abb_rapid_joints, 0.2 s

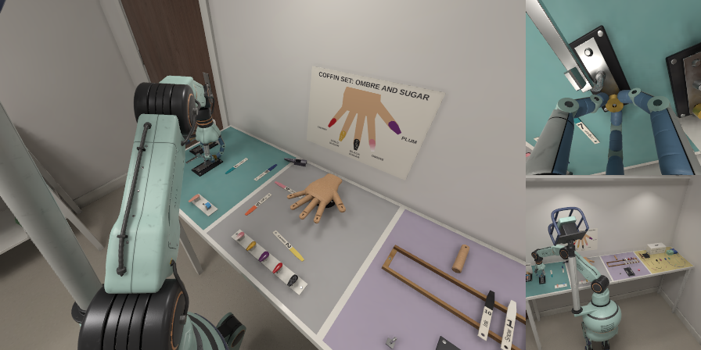R joints -47 45 63 -9 65 15, 415 462 878, 0 -1 -100, 81 58 -1, 19, tips 0 -16 146, 18 6 145, -12 13 146. Torso joints 202. Base. Camera 22 -243 1449, 51 55 -66, 69 -72 -6
MoveAbsJ [-47.3,45.4,62.9,-9.0,65.4,14.9], vmax, fine, tool0;
g_MoveTo 19.2;
Set_thumb [0.0,-16.3,145.7];
Set_index [17.7,5.6,144.7];
Set_middle [-12.3,13.0,145.5];
Set_torso [202.2];
Set_base [0.0,0.0,0.0];

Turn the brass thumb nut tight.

MoveAbsJ [-47.3,45.3,62.8,-8.8,65.3,23.7], vmax, fine, tool0;
g_MoveTo 3.6;
Set_thumb [0.0,3.5,134.8];
Set_index [-8.2,0.5,130.7];
Set_middle [6.2,-9.4,129.5];
